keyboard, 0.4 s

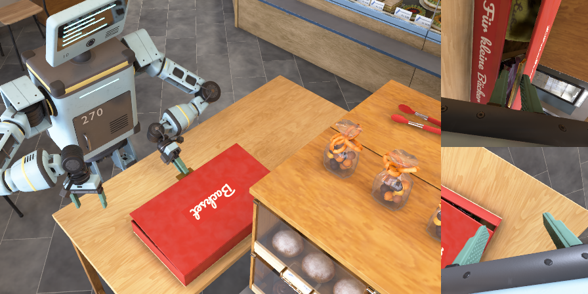R -479 1183 950, 8 99 -10, -99 9 9, 88. L -176 1313 1219, 59 48 -64, 33 -88 -35, 20. Base. Camera 1433, -1 69 72, 100 2 0

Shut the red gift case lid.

L> a1 f21 w1 k1 l1 x1
